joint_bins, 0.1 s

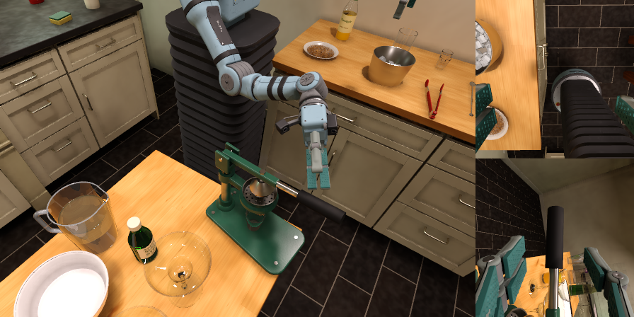R joints 42 13 72 -52 -66 -17, 591 -496 262, 49 -85 -21, -17 -32 93, 64. L joints 101 0 13 0 -114 0, 551 212 354, 0 0 -100, 0 -100 0, 120. Torso joints 490. Camera 644 -900 702, -34 58 -74, 83 56 5

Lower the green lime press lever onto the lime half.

127 128 130 128 127 127 136 128 128 129 128 127 128 255 128
